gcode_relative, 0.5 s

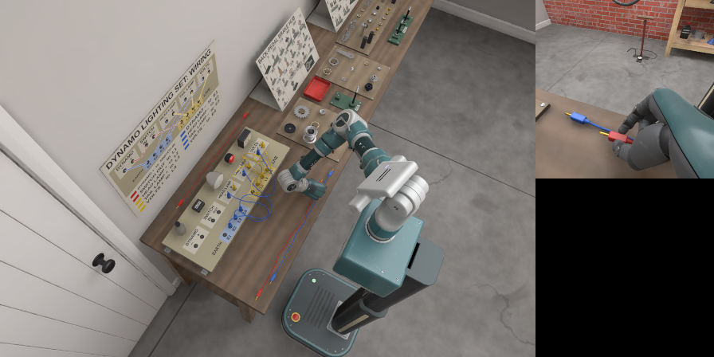R 297 -329 -1, 1 -57 -82, -100 -2 0, 2, tips 15 35 124, 16 59 125, 6 45 64, -10 43 57, -22 42 52. Base. Camera 161 444 1482, 21 -41 -89, -87 -49 2

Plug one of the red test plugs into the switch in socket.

G91 G1 X60.8 Y78.4 Z60.9 A28.1 B0.9 C-9.2 S0.0
M100 (thumb) -0.1 6.2 -1.7
M100 (index) 1.2 -6.0 -1.5
M100 (middle) 0.1 -0.1 -0.3
M100 (little) 0.4 0.0 -0.3
